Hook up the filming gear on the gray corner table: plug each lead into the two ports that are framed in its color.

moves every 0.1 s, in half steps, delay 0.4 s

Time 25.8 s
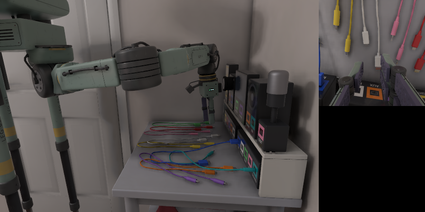C514 R547560444508600500495501600027e487503372

hold
hold
R502504500
hold
R500502500
hold
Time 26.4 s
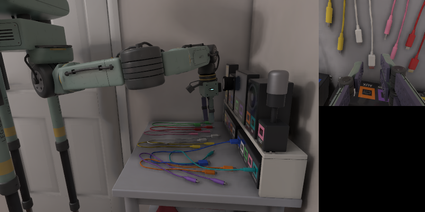C514 R548560446508600500494501600027e489503374

hold
R502536500502500500500
R504570500
R504578500
R502562500500502498500e500526498
R500538500
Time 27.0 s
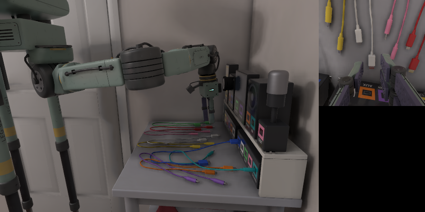C514 R548561446508600500494500600027e489504374

R500518498
hold
hold
R500502500500500500473
hold
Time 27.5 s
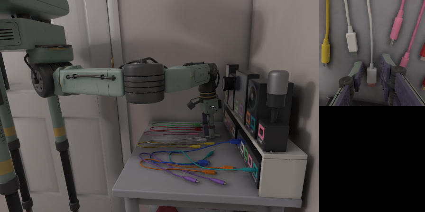C514 R548577446509600501495500600027e489512373

hold
hold
hold
hold
hold
hold
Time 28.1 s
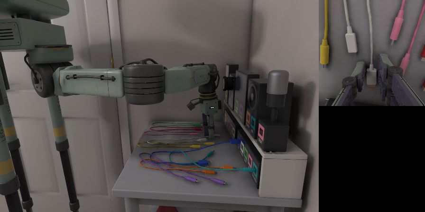C514 R548577446509600501495499600016e489513373

hold
hold
R478488498
R458470496500502500500
R462438492500510498500e482462476
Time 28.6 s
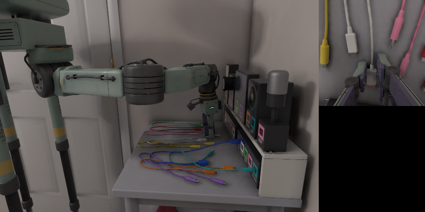C514 R548577446509600501495499600015e489513373

R482420486500518496500
R524446466500522494500
R560490448500522496500
R562522456500518498500
R540534480e506512506
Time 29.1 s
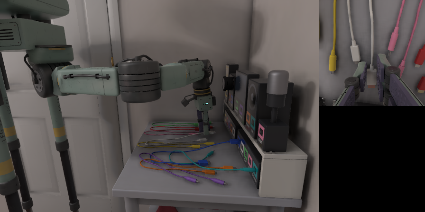C514 R542571445510600501498499600015e486509369

R520526496498502496500
hold
R500502500
hold
hold
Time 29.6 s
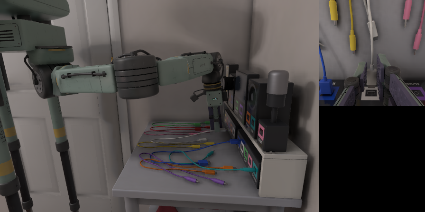C514 R552567436512599499514499599015e485508368

R504500498
R510500498
R512500498500502500500
R512500498
R510500498
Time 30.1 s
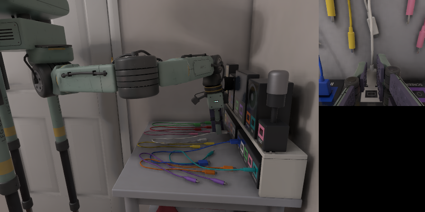C514 R553569436514599498514500599015e486508369

R510500498
R510500500
R510498500
R510498498498500496500
R512496498
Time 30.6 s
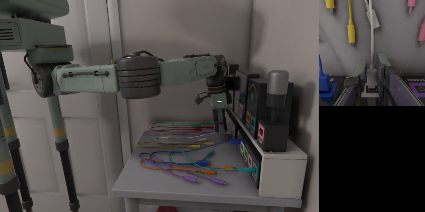C514 R556569435514599498515500599015e486508370

R514494496500500494500
R518494496500500492500
R520494496
R522492496
R522492496
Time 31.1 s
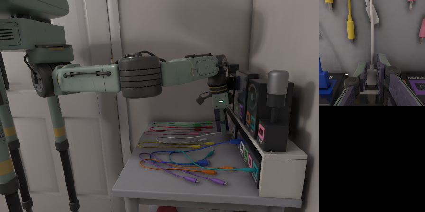C514 R558569435514599498515500599015e487508371

R524494496
R500502500500500500500
hold
R500502500500500498500
hold
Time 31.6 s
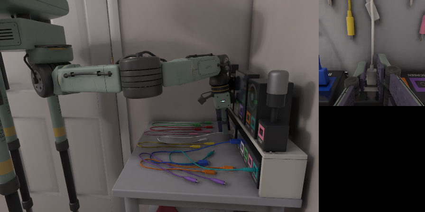C514 R559569435514599498514500599015e488508372

hold
hold
R500502500500500500512
hold
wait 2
R498496500
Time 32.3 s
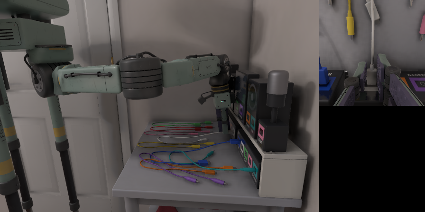C514 R559569435514599498514500599015e488509372

R488476502
R476458504
R454450506500490502500e484470480
R436456508500480504500e480472476
R426474508500472506500e476486470
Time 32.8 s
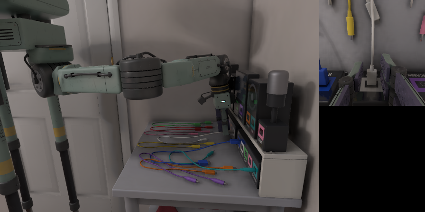C514 R559569435514599498514500599027e488509371

R422496506500468508500e478500472
R432508504500474508500e480506474
R450512504500482506500
R472508502
R490504500500496502500
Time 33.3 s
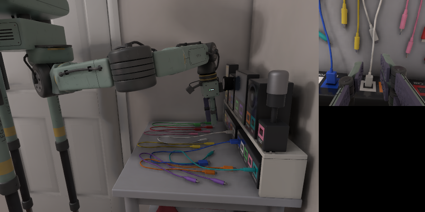C514 R548559437513599499504500600027e483503366

R500500500
hold
R500500500500500500473
R500502494500498500500
R500506488500496500500
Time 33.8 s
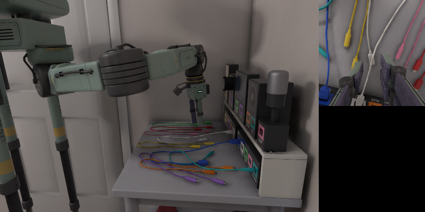C514 R534560438509600501487500599027e480504362

R498512478502488500500
R496518472502480500500
R498530478500482500500
R498540490500490500500
R500544498500496500500e498516496
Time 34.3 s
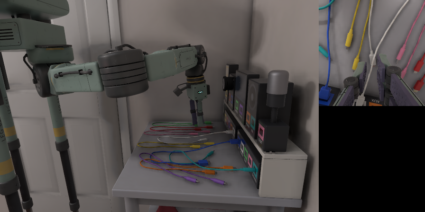C514 R534561437509600501485500599013e479505361

R500544498
R500534498
R500526500
R500512500
hold
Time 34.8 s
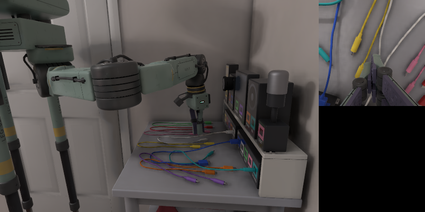C514 R534569432508600503473499596000e476510357

hold
R500500500
R500500502500500500519
R502500510
R504500518
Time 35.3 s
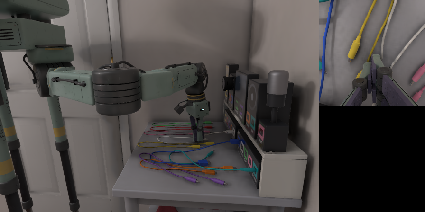C514 R534575432508600503473500596000e476513357

R506500522
R506500520
R504502512
hold
R500508502
R500512502
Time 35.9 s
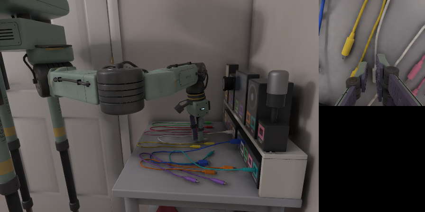C514 R534575435508600503473500596013e478513359

R500512500
R500508498
R500504500
hold
R500502500
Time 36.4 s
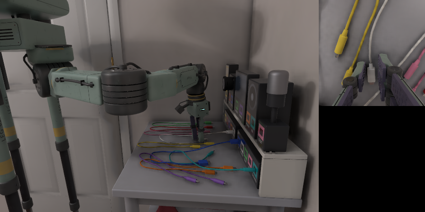C514 R535576437508600503473500596019e479514361

hold
R500502500500500500481
hold
hold
hold
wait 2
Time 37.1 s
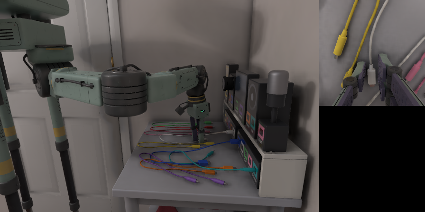C514 R535577437508600503473499596018e479515361

hold
hold
hold
hold
R478488494e490484488
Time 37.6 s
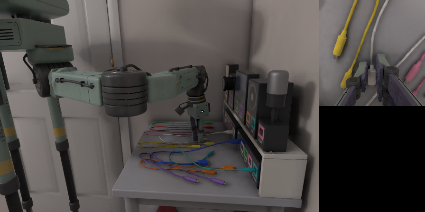C514 R535578437508600503473499596012e479515361

R456474486500502500500
R442454482500510498500
R446442478500520498500
R488444456500524498500
R534450432500528498500
R562468416502530500500e476482482
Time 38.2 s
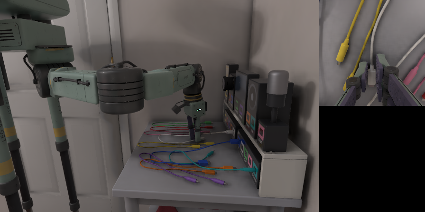C514 R532576436509600503474500596012e476512358

R569488410500530498500e480488484
R575508412498528496500e488502490
R576526420498524494500e496514496
R560536450500516496500e508518504
R540536476498508498500
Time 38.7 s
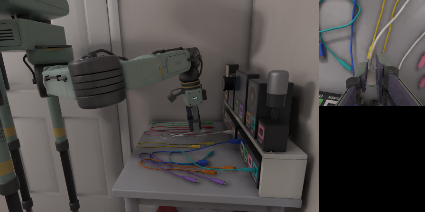C514 R531562422511599501496499600012e468507350

R520524492
R506510500500500498500
hold
hold
hold
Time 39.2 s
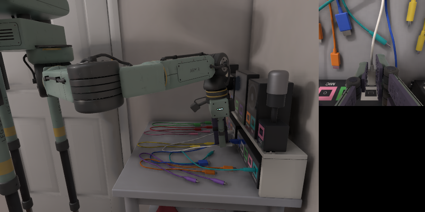C514 R548568404513599498515500599012e468509350

hold
hold
R498500502
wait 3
R502500498
R508500498
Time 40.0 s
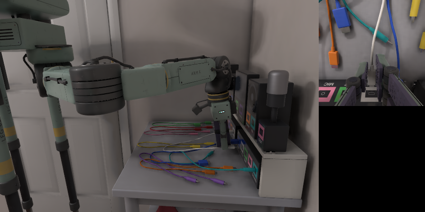C514 R548569405514599498515500599012e468510350

R510500498
R512502498
R512502498498500498500
R510500498
R510498498
R510500498
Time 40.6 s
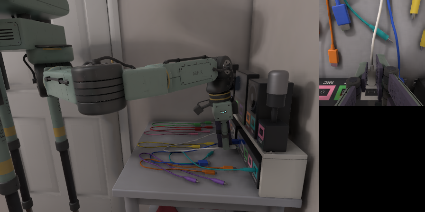C514 R550569404514599498515500599012e469510351

R510500498
R510498498500500498500
R512498498500500496500
R514496498500500494500
R516494498498500492500
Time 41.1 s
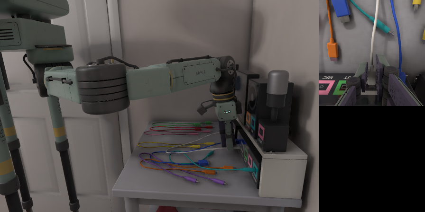C514 R552569404514599498515500599012e470510352

R520494498
R520494498
R522494496
R526496496500502492500
R500502500500500500500
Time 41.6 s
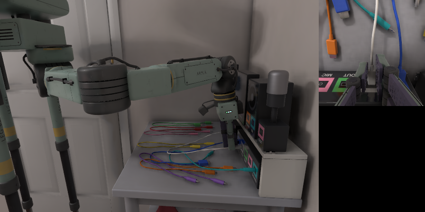C514 R554569404516599497514501599012e471511353

R500504500
R500504500500500498500
hold
hold
hold
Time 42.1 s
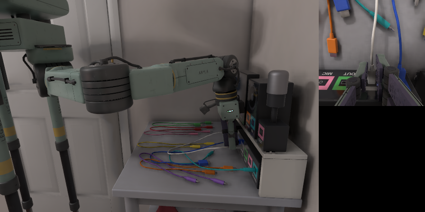C514 R554569404514599497514501599012e472511354

R500500500
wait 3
R500502500500500500515
hold
R500500500
hold
hold
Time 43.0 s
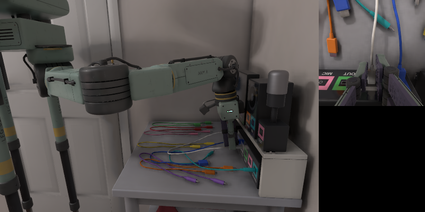C514 R554569404515599497514501599012e472511353

hold
R496492500
R486474502
R468458504500502502500
R446452500500506504500
R438460484502508506500e462478472
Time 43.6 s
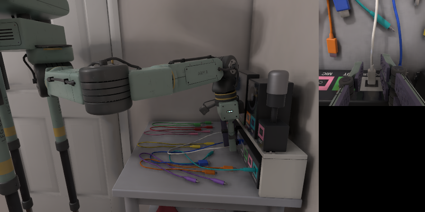C514 R554569404515599497514501599027e472511353

R456480448502512506500e456486468
R482502424502512508500e460500472
R496510428504510508500e474510482
R500508450e484504490
R502504474500502502500e494500496
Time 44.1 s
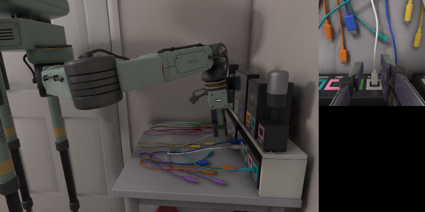C514 R544559403513599497518501598027e466506349

hold
hold
hold
R500538500500498498500
R500574500500496498500
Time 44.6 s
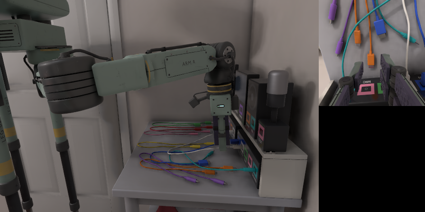C514 R542560388508600498525500597027e459507344

R498582500
R500564500e498526500
R500538500
R500518498
R498508500
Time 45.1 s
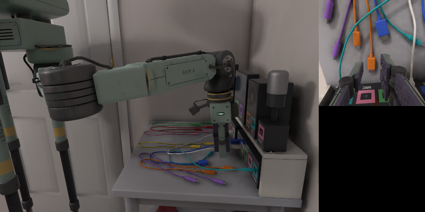C514 R542568388509600498523500597027e459512344

hold
hold
R500502500498498500473
hold
hold
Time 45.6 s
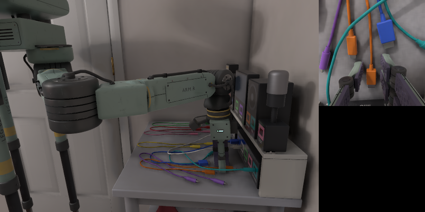C514 R542577388509600498523500597027e458516344

hold
hold
hold
hold
hold
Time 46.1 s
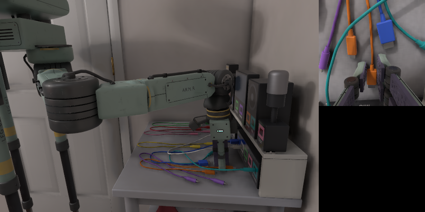C514 R542577388509600498522500598016e458516344

hold
hold
R476488504
R456470510500500498500
R460434518500500492500
R476410530498498488500e480454490
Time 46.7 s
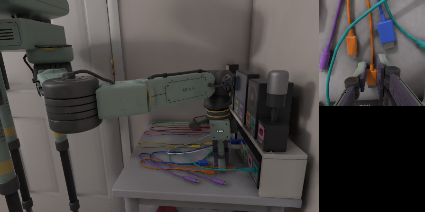C514 R542577388509600498522500598015e458516344

R496420564496496486500e514452508
R515444598496496482500e546466526
R523466618496496480500e562478538
R523478624496496478500e568484546
R523482620496496478500e570484552
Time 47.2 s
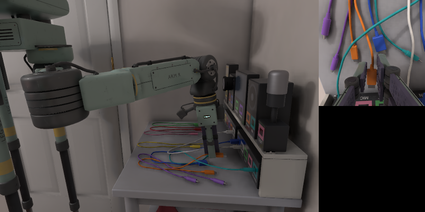C514 R534565392515599497522500598015e452510341

R525482622498496478500e572484562
R525484624498494478500e574484570
R531490616498494480500e570488574
R556512582498496482500e556506564
R580536546500498486500e540524546
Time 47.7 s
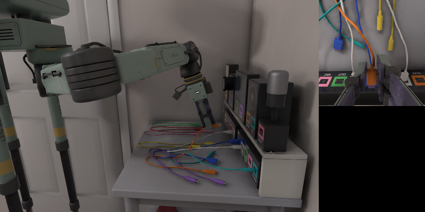C514 R539555421533594493518501598015e468503351

R578534514502498492500e524522528
R560516496500498496500
R532502492
R512498496
R502494498
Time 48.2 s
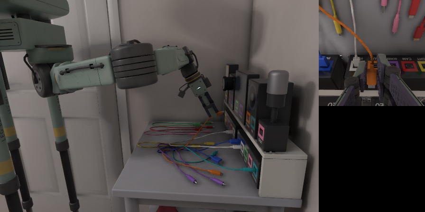C514 R552557447548587492515501599015e486503369

R500490498
R500488498
R500486500
R500486500
R500482500
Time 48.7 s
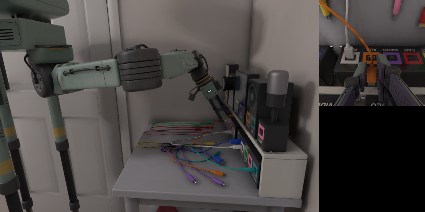C514 R561558446549587493514500599015e487504371

hold
hold
R502498500
R498504500500500496500
R478504502
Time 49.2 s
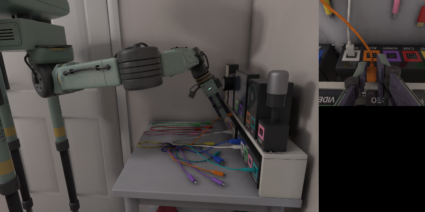C514 R560556446548588493514501599015e487503372

R458508504e492496488
R466528504500498502500e494506490
R484552502e498520494
R496564502500498502500
R498562500
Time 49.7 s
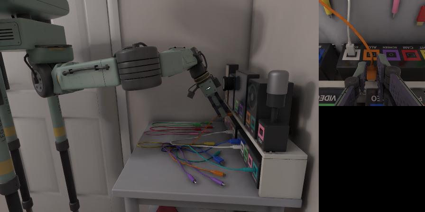C514 R559556446550586493514500599015e487503371

R500536500
hold
hold
hold
R500500500
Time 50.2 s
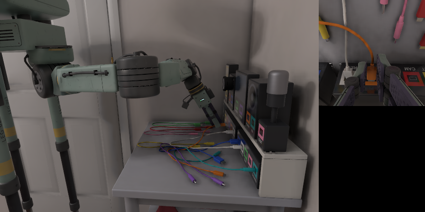C514 R554566447549587493513500599015e486509369

hold
R504500498500498500500
R508500496500496498500
R510500496500496498500
R510500498
R512500498
R512500498
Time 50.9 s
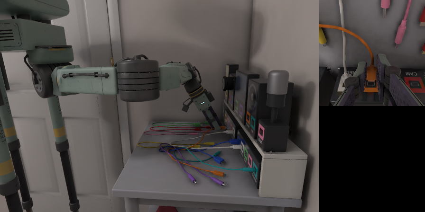C514 R554570447549587493513500599015e486510369

R510500498
R510500500
R510500500
R512498498e502494500
R514498498e500492500
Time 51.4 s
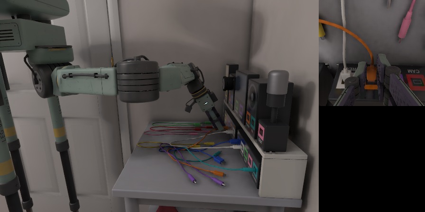C514 R557570446550586494510500599015e486510369

R516498496
R520500496500500496500
R524500496
R524500496
R524500496
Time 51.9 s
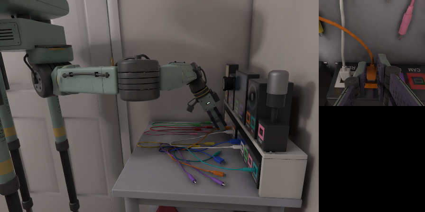C514 R559570446549587495510500599015e486510370

R528500494
R502504500500500498500
R500504498500500496500
hold
hold
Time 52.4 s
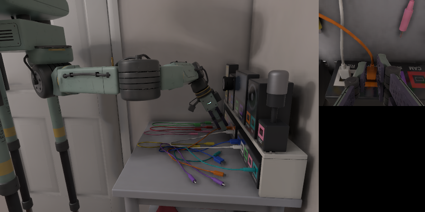C514 R560570446548587495511500599015e487510371

hold
hold
R500500500
hold
hold
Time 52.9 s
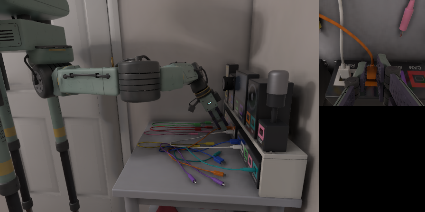C514 R560570446550587495510500599015e487510370

hold
R500502500500500500512
hold
R500500500
hold
R496494500
R476480502500500498500
R452464500500502498500
R430450488502512506500e482466480
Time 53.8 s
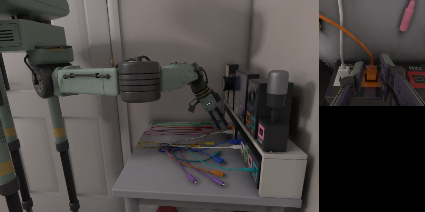C514 R560570446549587495510500599025e487511370

R424452466502524514500
R440470430502532518500
R461490398504536520500e454494448
R473502384508540522500e446502442
R477506386508540520500e446510446
